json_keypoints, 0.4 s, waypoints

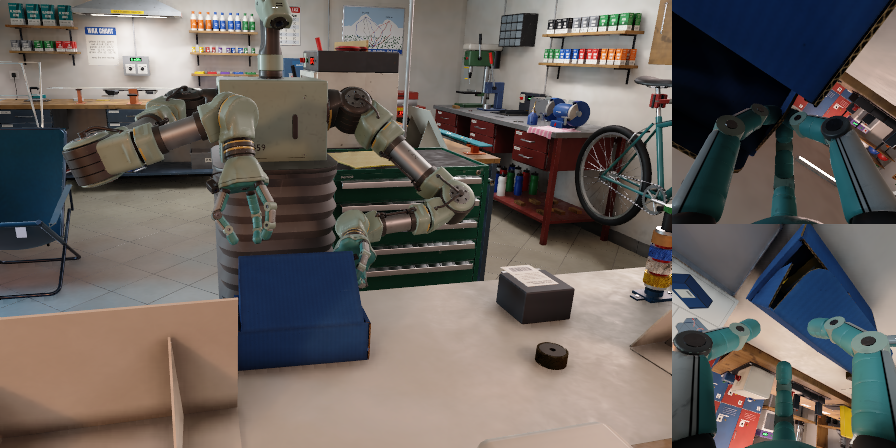R 495 -96 1063, 41 9 -91, -20 98 0, 53, tips 0 -35 146, 30 17 147, -30 17 146. L 508 104 965, 96 -26 -11, 3 48 -88, 0, tips 0 5 145, 9 -6 147, -6 -3 145. Base. Camera 1458 -171 1393, -92 23 -30, 23 97 2
{"right": {"points": [445.0, -106.5, 1172.0, 501.8, -132.0, 1063.1, 487.4, -60.2, 1063.3], "thumb": [0.0, -34.5, 146.1], "index": [30.2, 17.4, 146.7], "middle": [-29.8, 17.2, 146.5]}, "left": {"points": [393.2, 135.8, 978.1, 508.5, 108.8, 956.1, 507.9, 99.3, 973.7], "thumb": [0.0, 5.3, 145.2], "index": [9.1, -5.6, 146.9], "middle": [-5.5, -2.8, 145.4]}, "base": [0.0, 0.0, 0.000]}

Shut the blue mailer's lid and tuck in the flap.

{"right": {"points": [435.2, -34.5, 1135.0, 509.1, -68.9, 1039.5, 479.4, -3.7, 1021.6], "thumb": [0.0, -34.7, 146.1], "index": [30.7, 17.9, 146.7], "middle": [-30.0, 17.3, 146.4]}, "left": {"points": [393.6, 137.0, 977.6, 509.1, 115.7, 944.5, 507.8, 94.4, 983.5], "thumb": [0.0, -14.8, 131.9], "index": [-19.5, 11.7, 122.8], "middle": [19.8, 11.8, 123.0]}, "base": [-0.1, -0.1, 0.000]}
